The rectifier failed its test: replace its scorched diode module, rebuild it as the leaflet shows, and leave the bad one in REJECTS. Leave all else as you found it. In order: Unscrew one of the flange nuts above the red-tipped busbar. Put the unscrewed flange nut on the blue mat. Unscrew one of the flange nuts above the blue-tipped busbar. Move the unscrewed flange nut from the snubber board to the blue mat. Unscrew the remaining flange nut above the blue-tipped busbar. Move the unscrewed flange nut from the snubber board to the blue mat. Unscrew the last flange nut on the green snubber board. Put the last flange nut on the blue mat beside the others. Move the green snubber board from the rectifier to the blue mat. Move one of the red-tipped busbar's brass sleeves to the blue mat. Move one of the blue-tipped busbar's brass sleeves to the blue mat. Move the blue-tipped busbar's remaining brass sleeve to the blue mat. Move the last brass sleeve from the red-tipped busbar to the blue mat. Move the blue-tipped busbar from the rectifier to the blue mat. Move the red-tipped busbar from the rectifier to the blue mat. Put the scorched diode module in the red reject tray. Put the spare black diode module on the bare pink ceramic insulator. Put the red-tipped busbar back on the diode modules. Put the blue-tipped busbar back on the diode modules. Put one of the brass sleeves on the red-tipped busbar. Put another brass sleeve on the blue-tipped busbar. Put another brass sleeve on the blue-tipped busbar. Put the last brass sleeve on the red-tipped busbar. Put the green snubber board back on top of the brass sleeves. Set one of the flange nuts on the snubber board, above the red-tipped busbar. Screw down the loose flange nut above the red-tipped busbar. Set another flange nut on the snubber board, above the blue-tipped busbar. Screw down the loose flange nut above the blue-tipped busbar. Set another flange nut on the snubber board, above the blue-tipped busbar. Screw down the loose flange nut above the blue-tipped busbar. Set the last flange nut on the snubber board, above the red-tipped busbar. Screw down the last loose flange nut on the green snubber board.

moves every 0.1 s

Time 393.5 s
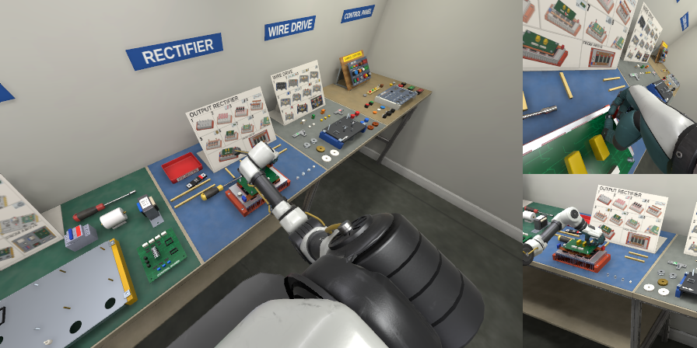C547 R505654402502600508522492597001t518535607i519558609m506543574r491540566l479539560e536624305 E461548

Rt500502498i500496497m500501499r499500499l500500499
Rt501507495i502492494m500500497r499500497l500500497
Rt501512494i502490492
R499499498501496500500m500500497r500500497l501500497
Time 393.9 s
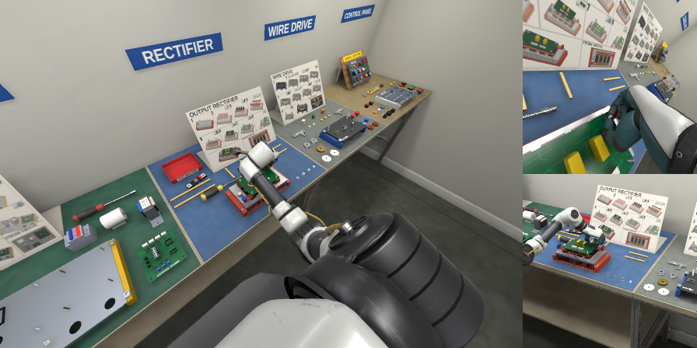C547 R505654402502600508522492597001t518534606i518557608m506543572r490540564l479539557e536624304 E461548

R499499500501478500500t501510496i502489494m500500497r500500497
R499500501500458500500t501509496m500500497l501500498
R499500501500450500500t501510496m500500497r500500497l500500498
R499500501500452500500t501511495i503487493m500500497l500500498
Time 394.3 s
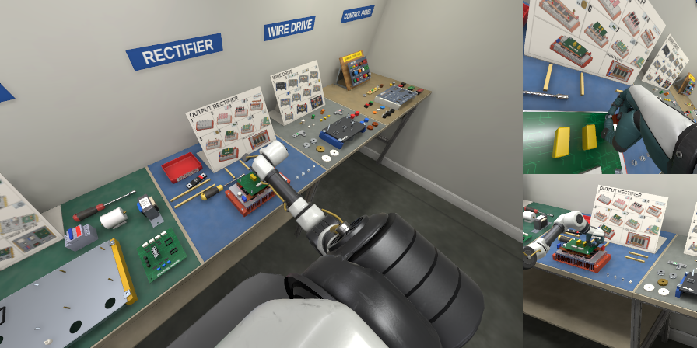C547 R505654403498600508475492596001t518534606i518557608m506543568r490540561l479540555e550622306 E461548

R498500500500454500500t501512494i503487492m500500497r500501497l500500498
R498500500500456500500m500500497r500501497l500501498
R498500500500457501500
R498500499499457501500m500501498r500501498l500501499
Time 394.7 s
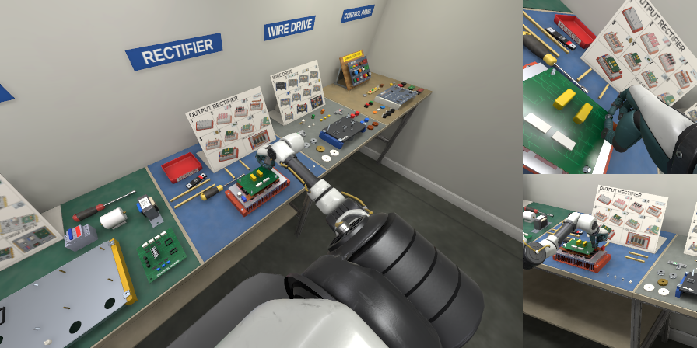C547 R504654403494600506422492562001t518534606i518557608m506543564r490541557l478540552e561612315 E461548

R498500499499457500500
R498500499500459500500
R498500499500463501500i503488494m500501499r500502499l500501499
R499500498500467501500
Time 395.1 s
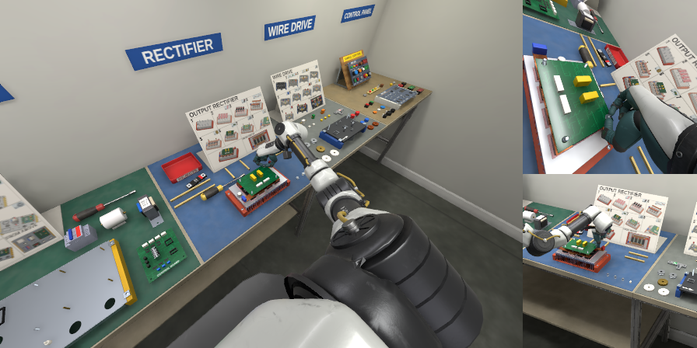C547 R504654403492600501401492510001t518534606i518556608m506545563r490542556l478541551e552605326 E461548

R499500498500469500500
R499500498500479500500
R499500498500491500500
hold
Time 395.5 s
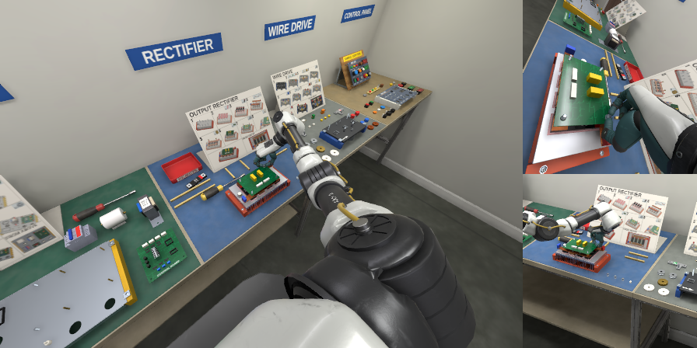C547 R503654403491600498402491481002t518534606i519556608m506545562r490543556l478542551e541598333 E461548

hold
Rt500507496i501493496
Rt500501500i500499500
Rt500498500i500502500
Rt500496500i499504500
Rt500495501
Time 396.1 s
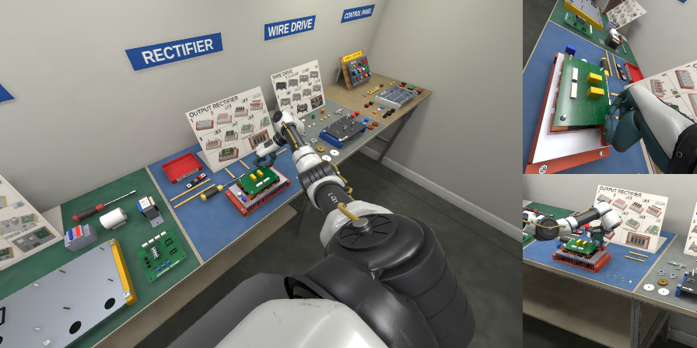C547 R503654403491600498402491480004t518533606i518558608m506545562r490543556l478542551e541598333 E461548

Rt500496501i500503500
hold
Rt500497500
R501499499500506500500
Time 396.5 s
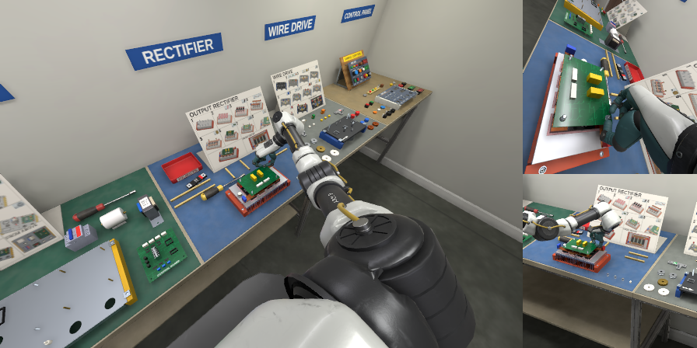C547 R503654403492600498402492480008t518531606i518561608m506545562r490543556l478542551e541598333 E461548

R501499499500517500500t500497501
R502498499500527500500t499497501
R502497498500532500500t499498501
R501497497500536500500
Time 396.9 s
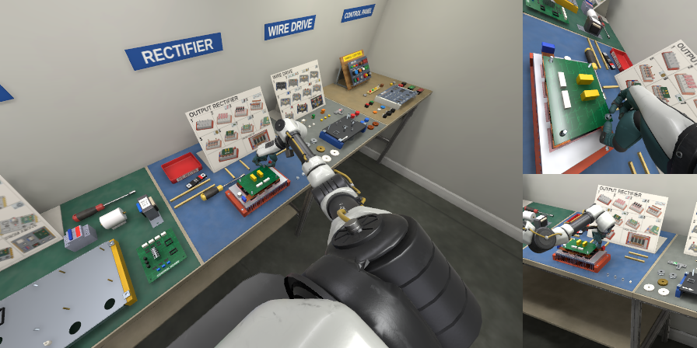C547 R504654403493600501401493513010t518528606i518561608m506545562r490543556l478542551e553605325 E461548

R500497497501540501500
R500498498501542501500
R499498498501542501500t501501500
R499498499501542500500
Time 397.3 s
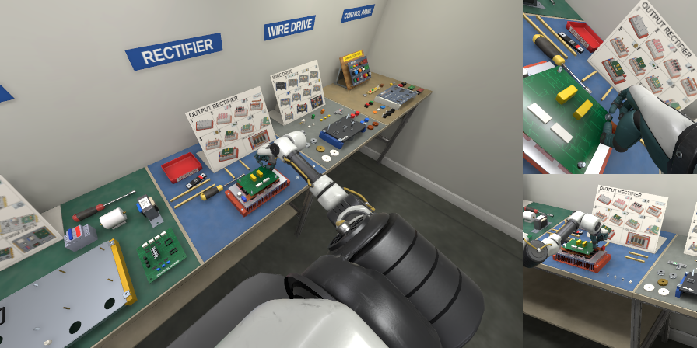C547 R504654403494600505425492566010t517528606i518561608m506545562r490543556l478542551e561613314 E461548

R499498499501543500500t501501500
R500499499501545499500t500503500i500502500m500499505r500498504l501498504
R500499498501548499500m500498507l500499503
R500500498501551499500m500498507r500498507l501498506
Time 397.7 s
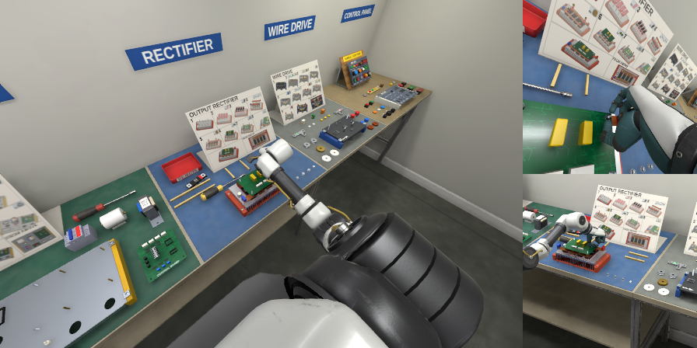C547 R505654403498600508479492597008t518531606i518562608m506544567r490541559l478540554e549622306 E461548

R499500498501546499500m500500505
R498500498500527499500r500500503
R499500499500509499500r500500501l500500501
R501500499500502499500
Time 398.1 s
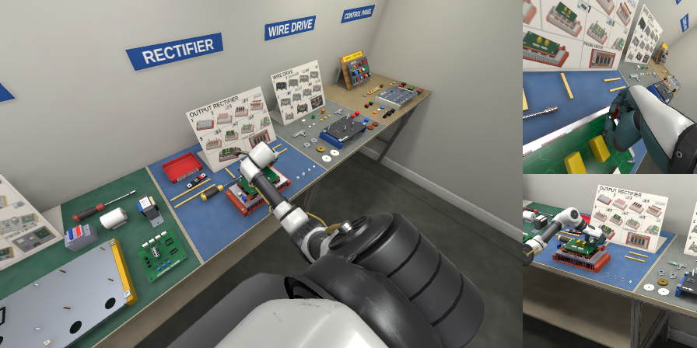C547 R505654402501600509521491597007t518532606i518563608m506544571r490541563l479539558e537625304 E461548

Rt500500501
hold
R499500499
Rt499503501i500496500m500500503r500500502l500500502
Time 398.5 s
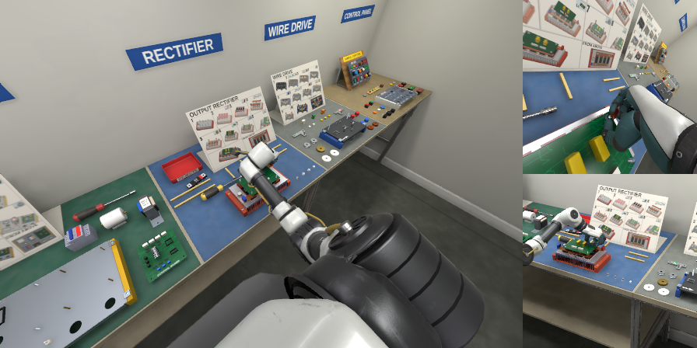C547 R505654402502600509522491597006t518532606i518563608m506544572r490540564l479539558e536625304 E461548

Rt500504501i500495500
Ri500495500
Rt500498500i500495500
R500500500i501495500
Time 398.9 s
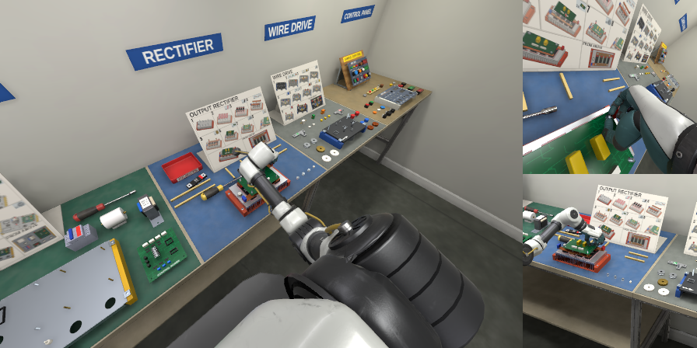C547 R505654402502600509522491597002t518534606i518557609m506544574r490540566l478539560e536625304 E461548

Rt500500499i500498498
Rt501506497i501495496m500500498r500500498l501500498
Rt501512495i502492494m500500497r500500497
R500500499500498500500t501512494i502490494m500500497l501500497
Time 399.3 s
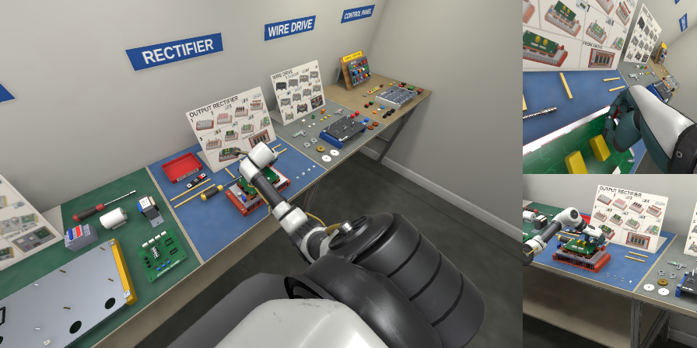C547 R505654402502600509522491597001t518534606i519557607m506544572r491540563l479539558e536625304 E461548

R500500500500482500500t501513494i502489494m500500497r500500497
R500500501500461500500m500500497l500500497
R499500501500451500500m500500497r499500497
R499500501500452500500m500500497r499500497l500501498
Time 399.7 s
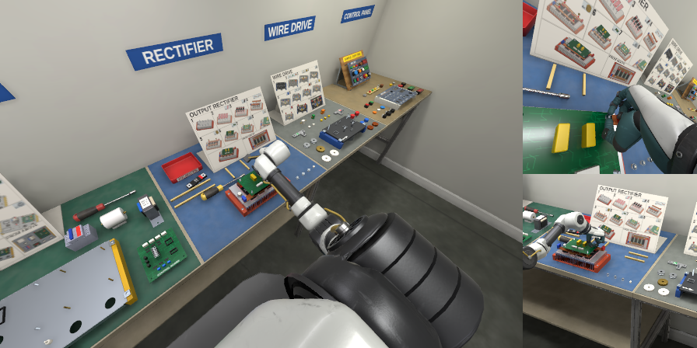C547 R505654403497600508470491595001t517534606i520556608m506544568r490540560l479539555e549622306 E461548

R498500500500454500500m500500497l500501498
R498500500500455500500i501488493m500500497r500501497l500501498
R498501500499456500500
R498501500500457500500t502513493m500501497l500501498
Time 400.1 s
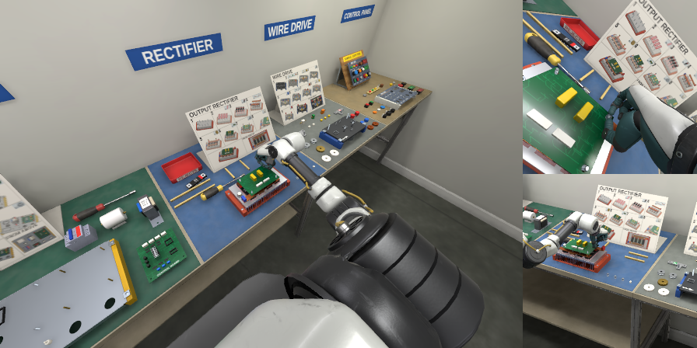C547 R504654403494600505420492559001t517534606i519557608m506544565r490541557l478541552e560613314 E461548

R499501500500457500500
R498501500500458500500t502512494r500501499l500501499
R498500499500462501500
R498500499500466501500
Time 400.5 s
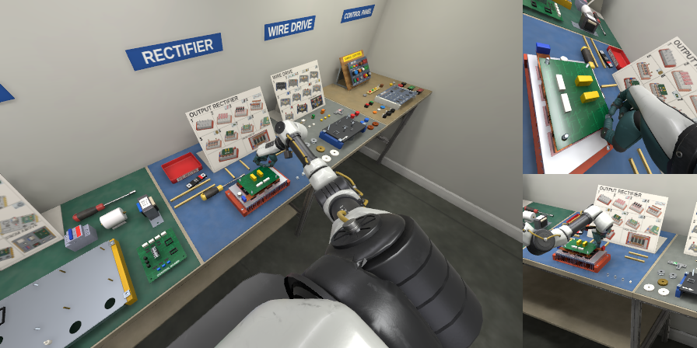C547 R504654403492600501401492507001t519534606i519556608m506545563r490542556l478542551e553605326 E461548

R499500498500468500500
R498500497500476500500
hold
hold
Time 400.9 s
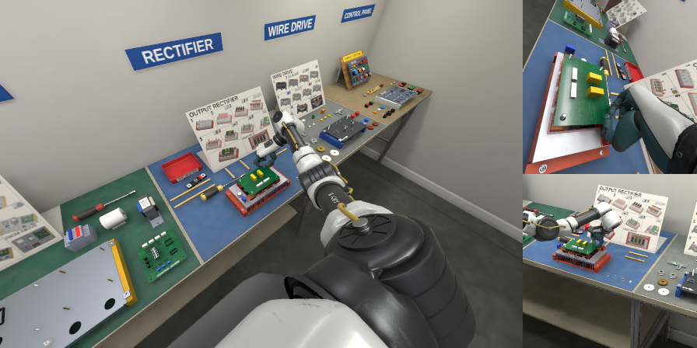C547 R503654403492600499402492481001t520534606i519556607m506545563r490542556l478542551e541598333 E461548

R500500497500499500500
hold
Rt499512493i502489494r500501500
R499500497t499511494i502490495
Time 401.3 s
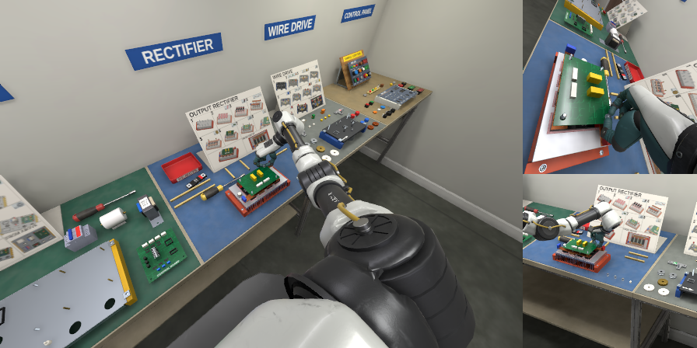C547 R503654403492600498402492480001t520534606i519556607m506545563r490542556l478542551e541598333 E461548

Rt500505498i501495498
Rt500499500i499500500r500499500
Rt500497500i499503500
Rt500495502i499504500
Rt501496501
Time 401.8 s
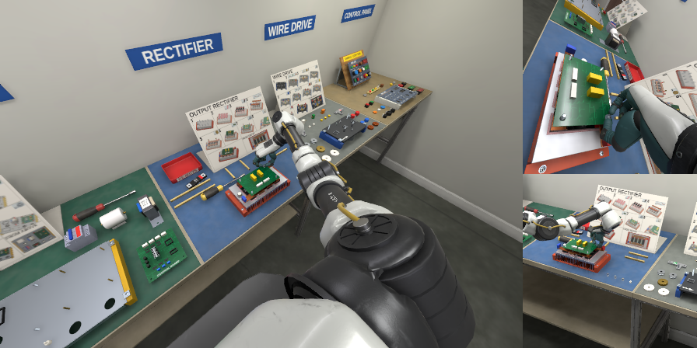C547 R503654403492600498402492480005t520532606i518559608m506545563r490542556l478542551e541598333 E461548

Ri500502500
Rt500497500
hold
R501499498500509500500t500497501
R501498499500522500500
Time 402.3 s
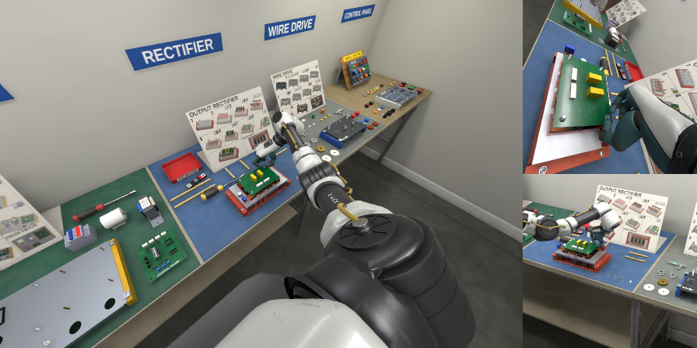C547 R503654403492600499401492485007t520530605i518560608m506545563r490542556l478542551e543599332 E461548

R502497498500529500500
R502497497500533501500
R501497498501537501500t501498502
R500498498501540500500
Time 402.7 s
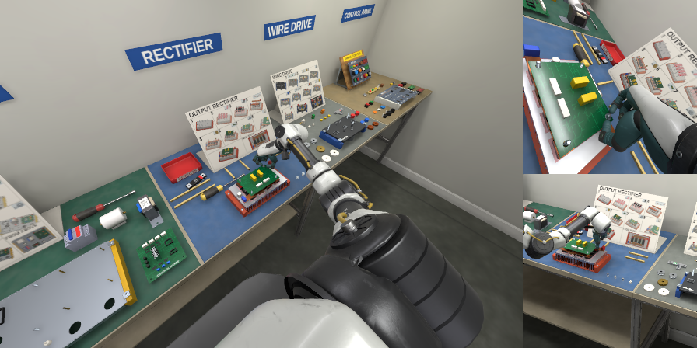C547 R504654403493600502405492531009t520529606i518560608m506545563r490542556l478542551e557607321 E461548

R499498498501542500500t501500501
R499498498501542501500
R499498498501542501500
R499499498501544500500t500500499
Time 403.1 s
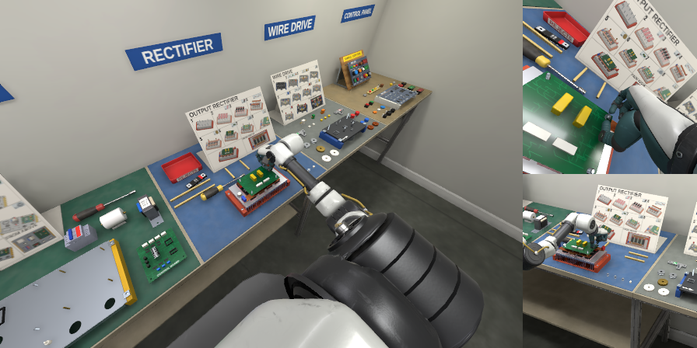C547 R504653403495600506439492579009t521529607i518560608m506545563r490542556l478542551e560616311 E461548

R500499499501546499500t499502499i500502500m500500502r500500501l500499501
R500500498501549499500t498503499m500499504r500499502l501498502
R499501498500552499500m500499505r500500503l501498502
R498500498500541499500m500499505r500500504l501498502
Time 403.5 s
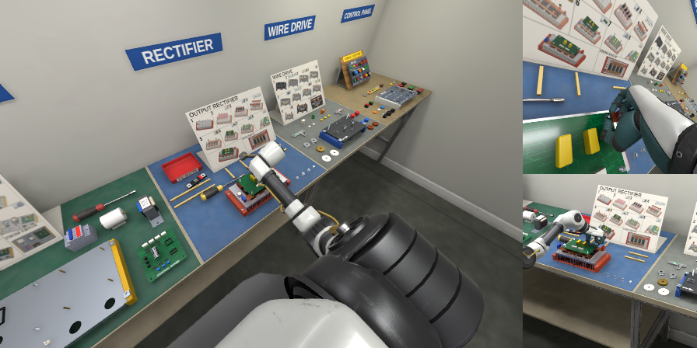C547 R505654402500600508504492600006t519532606i518562608m506544567r490541558l478540553e542624304 E461548

R498500499501520499500t499500501l500500502
Rl500500502
R501499499500501499500t500499501r500499501
Rr500499501l500500501
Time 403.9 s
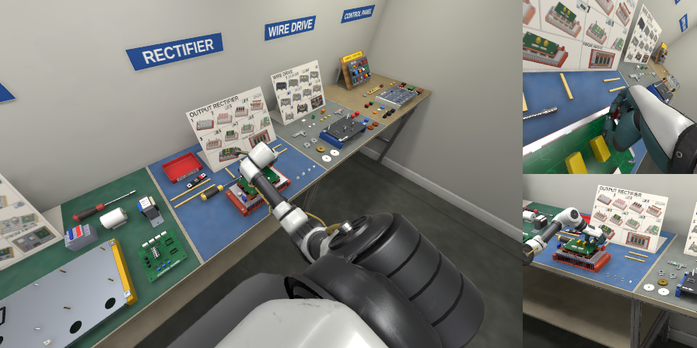C547 R505654403502600509522491597006t518532606i518562608m506543570r490541561l478539555e536625304 E461548

hold
Rt500499501
Rt499504500i500495500m500500505r500500504l501500504
hold
Rt499504500i500495500
